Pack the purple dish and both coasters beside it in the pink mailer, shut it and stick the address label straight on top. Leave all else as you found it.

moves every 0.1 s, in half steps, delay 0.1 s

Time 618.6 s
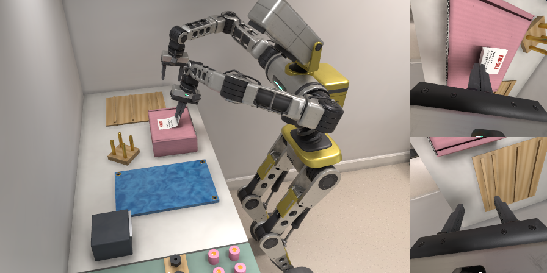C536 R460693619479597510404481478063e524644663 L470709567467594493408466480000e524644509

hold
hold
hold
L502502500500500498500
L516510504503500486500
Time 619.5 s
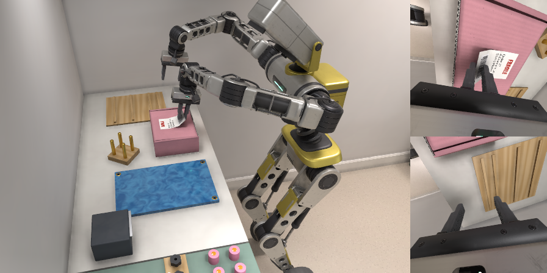C536 R460693619479597510404481478063e524644663 L476712568484599497404483479014e523648509

L468482495511506527500
L421480486513508550500e501470456
L395490485514508556500e500484466
L395500485513508552500e497502475
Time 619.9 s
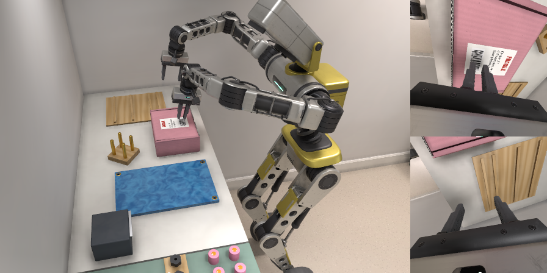C536 R460693619479597510404481478063e524644663 L471711568472596505406473481014e523646504

L413510487509506543500e498510482
L449522492505502527500
L478526498
L494518499
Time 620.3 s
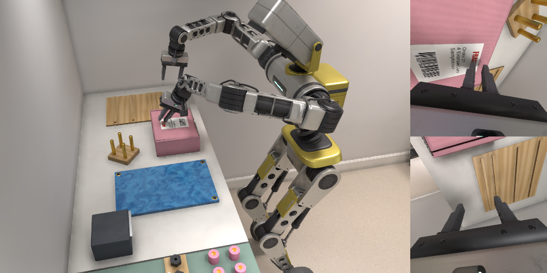C536 R460693619479597510404481478063e524644663 L453712565445583512417448482014e522648500

hold
hold
L502500500
L510488501
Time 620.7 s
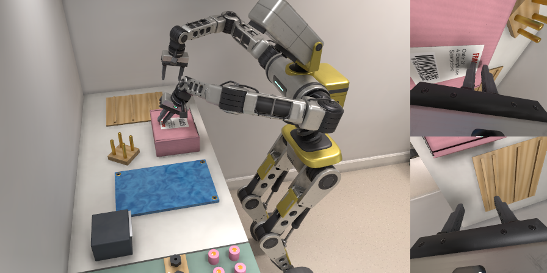C536 R460693619479597510404481478063e524644663 L453713565444582513418447482014e522649500

L533488508
L553496512
L543514511
L520524504
